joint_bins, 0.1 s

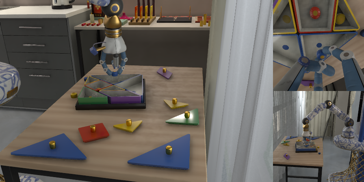R joints -5 48 25 85 -12 51 -85, 540 231 68, -7 14 -99, -43 89 15, 27, tips 0 26 109, 17 9 147, -17 9 147. Torso joints 487. Base. Camera 830 -704 409, -20 90 -40, 98 20 -3

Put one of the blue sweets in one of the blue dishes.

127 130 127 129 127 125 129 23 128 128 128 128 128 128 128 128 128 128 128 128 128
